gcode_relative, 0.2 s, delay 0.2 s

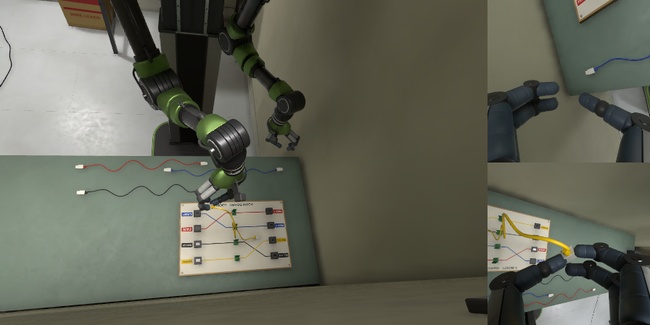R 630 48 401, 45 -40 -80, 20 -83 52, 3, tips 0 -11 130, 12 15 131, -12 2 127. L 330 379 179, 36 44 -82, -33 -77 -55, 24, tips 0 21 130, 12 -20 131, -12 -20 131. Base. Camera 844 -7 1162, -41 19 -89, 7 98 18

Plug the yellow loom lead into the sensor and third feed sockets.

T1 G91 G1 X0.0 Y0.0 Z0.0 A0.0 B0.0 C0.0 S0.0
